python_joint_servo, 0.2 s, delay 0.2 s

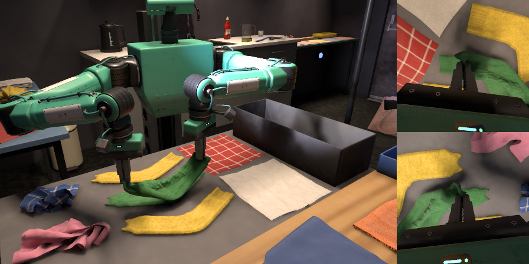R joints 77 59 -67 103 86 -103 66, 574 -355 113, -1 0 -100, -40 -92 0, 3. L joints 91 2 -86 83 91 -94 113, 552 -118 113, 0 0 -100, 53 -85 0, 4. Torso joints 448. Base. Camera 1263 -478 534, -82 41 -40, 45 89 -2
right.servo_j([1.342, 1.022, -1.175, 1.790, 1.500, -1.794, 1.144])
right.gripper.move(0.003)
left.servo_j([1.593, 0.042, -1.506, 1.454, 1.585, -1.632, 1.968])
left.gripper.move(0.004)
torso.move(0.448)
base.move(0.000, 0.000, 0.000)

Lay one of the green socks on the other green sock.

right.servo_j([1.284, 1.093, -1.174, 1.892, 1.497, -1.739, 1.166])
right.gripper.move(0.002)
left.servo_j([1.559, 0.046, -1.523, 1.542, 1.558, -1.609, 2.049])
left.gripper.move(0.005)
